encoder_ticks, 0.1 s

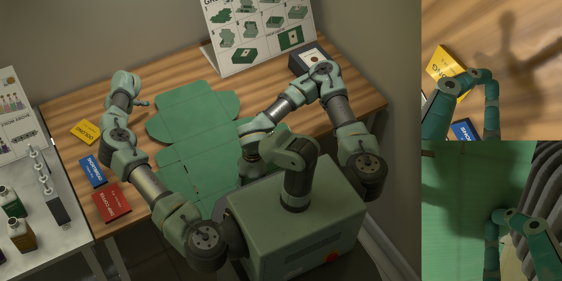R joints 86 22 -102 128 -124 92 100, 311 -46 808, -12 4 -99, -93 35 13, 74, tips 0 -118 122, 8 4 147, -7 4 146. L joints 94 19 -112 50 -118 76 -71, 739 256 862, 36 20 -91, 11 -98 -17, 73, tips 0 117 122, 7 -4 147, -7 -4 147. Torso joints 299. Base. Camera -477 393 2262, 56 -22 -80, -42 -91 -4
3025,2300,883,3508,641,3097,3181,74,0,-118,122,8,4,147,-7,4,146,3116,2266,775,2614,708,2915,1235,73,0,117,122,7,-4,147,-7,-4,147,299,0,0,2048

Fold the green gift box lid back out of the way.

3030,2274,854,3535,570,3117,3237,71,0,-118,122,7,4,146,-5,2,146,3107,2264,783,2598,714,2893,1206,73,0,118,123,7,-4,146,-7,-4,146,299,0,0,2048
